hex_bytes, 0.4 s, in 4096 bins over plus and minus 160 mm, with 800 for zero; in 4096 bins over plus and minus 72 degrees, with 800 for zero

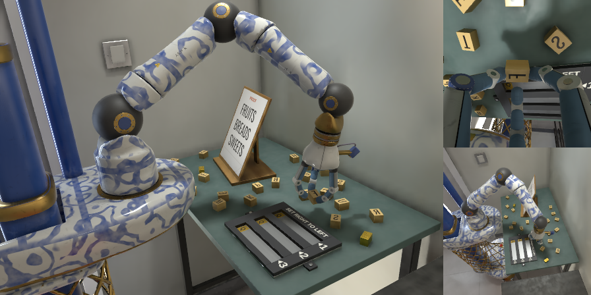R 195 449 786, -17 98 11, -26 6 -96, 28, tips 0 -24 147, 21 13 147, -16 9 144. Base. Camera 523, -3 36 93, 100 8 0

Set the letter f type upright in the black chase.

825A427DB7EB7FCBECE7A800800800800800800800800800800800800
